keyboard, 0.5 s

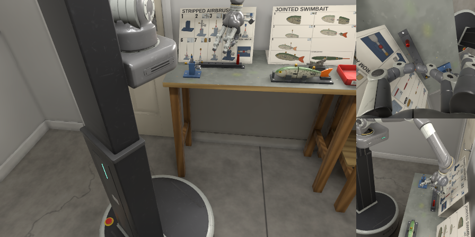R 244 531 1277, -9 99 -11, -63 -14 -76, 0, tips 0 -12 158, 30 113 166, 0 8 159, -30 113 167. Base. Camera 1471, -4 62 79, 100 7 0

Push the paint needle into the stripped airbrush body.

> a6 r23 s2 e2 index 0 -12 6 ring 0 -12 6
